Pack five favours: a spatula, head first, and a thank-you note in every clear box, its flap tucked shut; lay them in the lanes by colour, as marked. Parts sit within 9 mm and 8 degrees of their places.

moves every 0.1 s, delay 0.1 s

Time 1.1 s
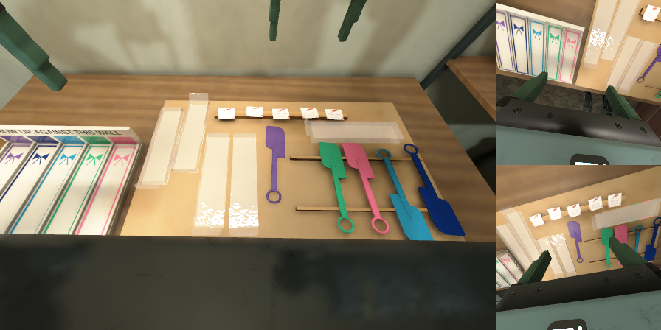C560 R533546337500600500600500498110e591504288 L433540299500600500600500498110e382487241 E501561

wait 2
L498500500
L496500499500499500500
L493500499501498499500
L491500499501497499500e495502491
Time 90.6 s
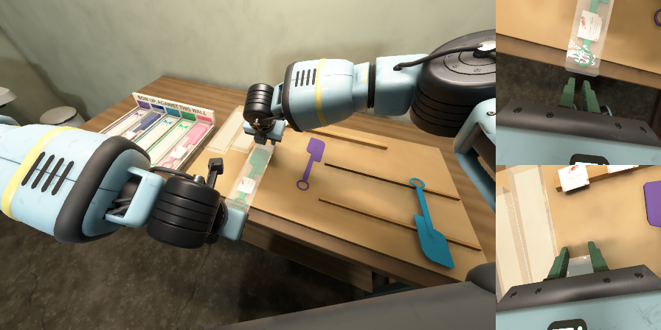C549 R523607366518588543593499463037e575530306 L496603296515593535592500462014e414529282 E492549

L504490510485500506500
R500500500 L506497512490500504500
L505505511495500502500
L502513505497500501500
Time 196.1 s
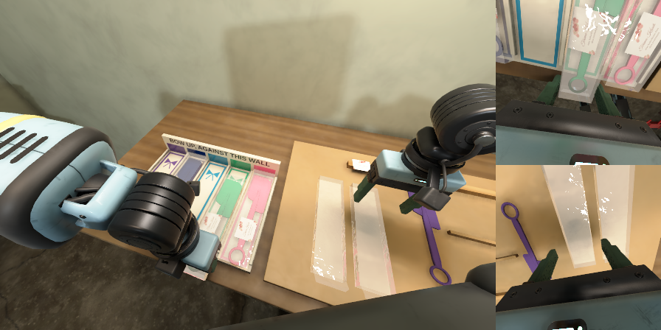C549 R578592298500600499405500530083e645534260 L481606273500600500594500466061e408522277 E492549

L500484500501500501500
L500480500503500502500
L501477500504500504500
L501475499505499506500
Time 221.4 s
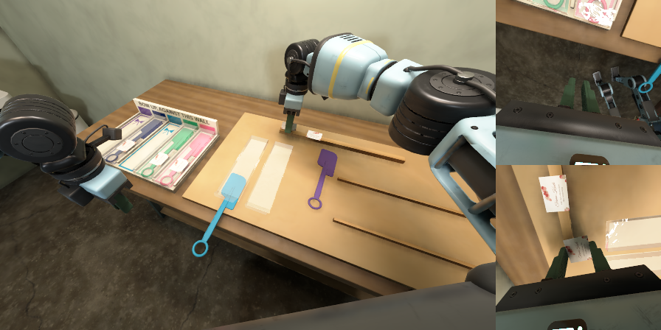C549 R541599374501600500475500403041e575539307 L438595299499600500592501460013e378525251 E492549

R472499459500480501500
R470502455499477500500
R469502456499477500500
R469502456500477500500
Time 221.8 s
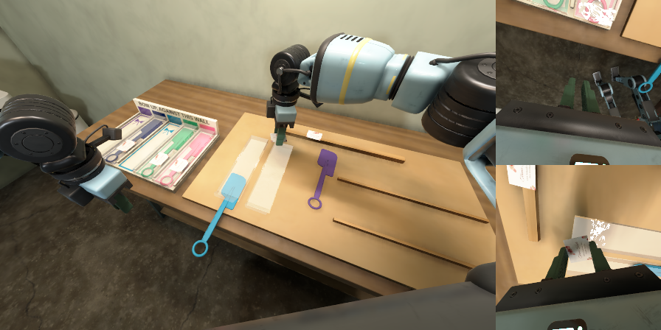C549 R529598357501600500505500400041e585534305 L438595299499600500592501460013e378525251 E492549

R469502456500477500500
R469502456499477500500
R469502456499478500500
R470503457499478500500
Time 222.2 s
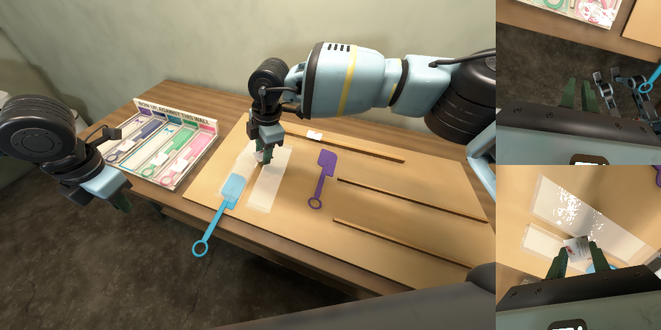C549 R516599338501600500538500407041e585533305 L438595299499600500592501460013e378525251 E492549

R470503456500477500500e484497502
R470502457500478500500e481495502
R471502457499478500500
R470502457499478500500
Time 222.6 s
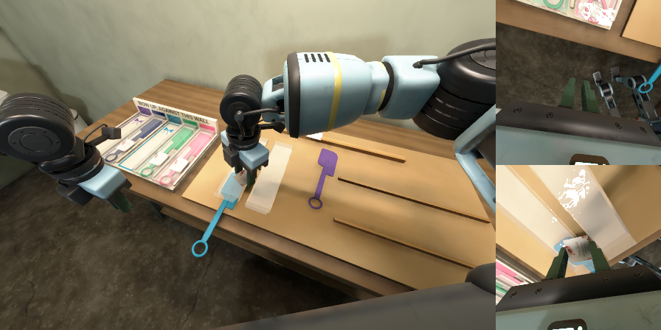C549 R503599319501600500566500425041e579531305 L438595299499600500592501460013e378524251 E492549

R470502457500478500500
R471502458500479500500
R474502461499480500500
R480502470499484500500
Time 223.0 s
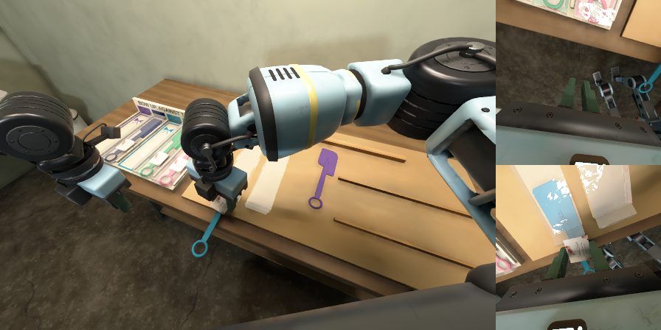C549 R491600301501600500587499450041e567531306 L438594299499600500592501460013e378524251 E492549

R486501480500490501500
R493500490500495501500
hold
hold
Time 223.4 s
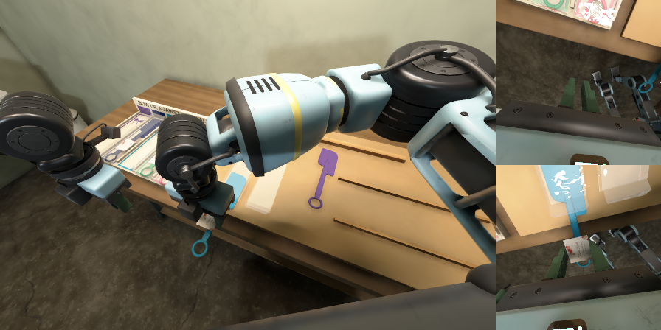C549 R486600294500600500593500462041e560531305 L438594299499600500592501460013e378524251 E492549

R502509503501501499500
R503517506502501498500
R502519504502500499500
R501516502
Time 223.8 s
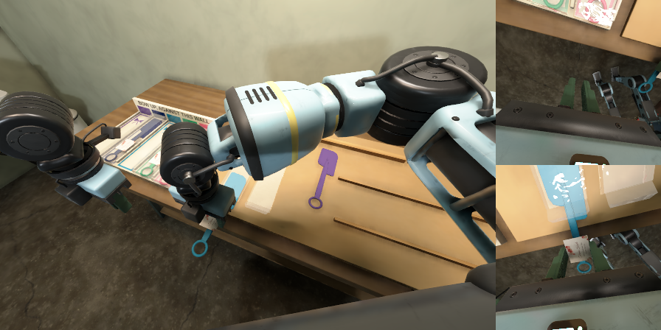C549 R486605295502600502592499461041e560533305 L438594299499600500592501460013e378524251 E492549

R500511500501500500500
R500506500500501500506e497499499
R500503500500500500500e498497499
Re500499500
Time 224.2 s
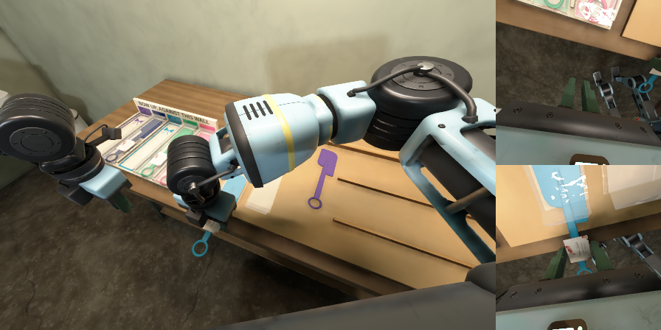C549 R486610296502600503592499461047e559537306 L438596299499600500592501460013e378525252 E492549

hold
hold
hold
hold
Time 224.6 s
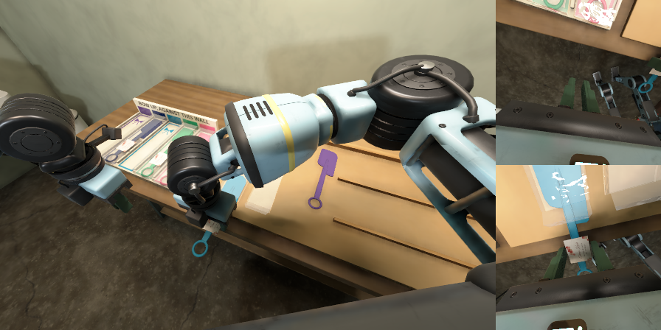C549 R486610296502600503592499462047e559536306 L438595299499600500592501460013e378525251 E492549

R500488500 L504501497
R501475502 L508502494
R505469513502500499500 L510501492
R511472527504500498497 L510502492
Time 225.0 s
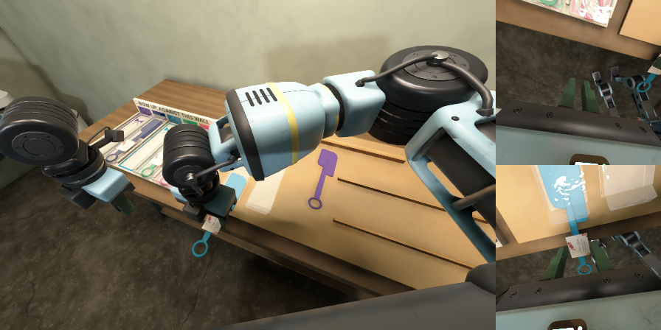C549 R487603296502600503592499462047e560533305 L440596297499600500592501461013e378525252 E492549

R517483541506500497500 L512502491
R520495549508500497500 L515503489
R522502552508500497500 L516503487
R522502553508500497500e512497500 L517504487e507496508
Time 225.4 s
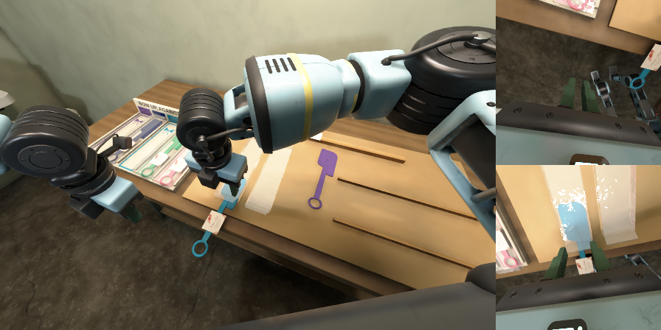C549 R494597314506599513592499462044e566528305 L445597293499600500592501460013e380524254 E492549

R522501553509500496500 L517503487
R522501553509500496496 L517503486
R522502552508500497500 L517504486
R521502553508500497500 L517504487
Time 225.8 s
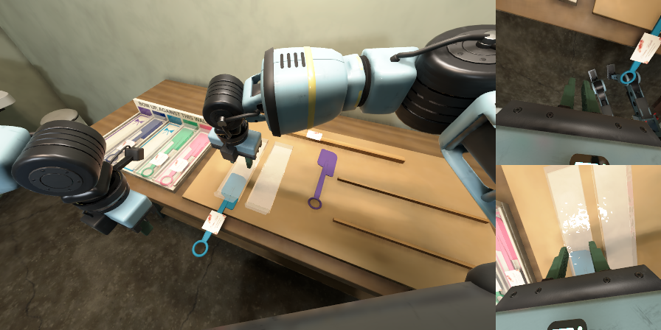C549 R504598337511596524592499461040e570528305 L453598287500600500592500460013e383523257 E492549

R521501552509500497500 L516503488
R521501552509500497497 L514502489
R521501551508500497500 L512502491
R520501548508500497500 L509502493
